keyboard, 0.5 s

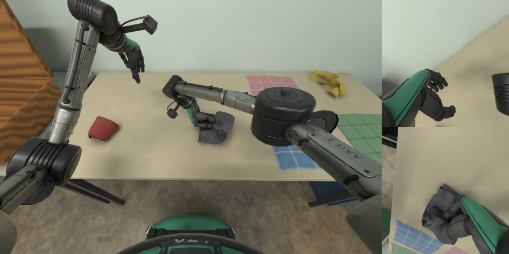R 101 442 354, 96 21 -19, -21 98 4, 2, tips 16 35 125, 21 52 126, 1 51 125, -13 47 121, -27 49 109. L -181 278 449, -1 100 0, 6 0 -100, 51, tips 15 -14 124, 21 -79 125, 4 -80 125, -12 -80 121, -27 -82 109. Base. Head 0 45. Camera 1283, 0 79 61, 100 0 0

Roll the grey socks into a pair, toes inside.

R> a9 f3 j1 x2
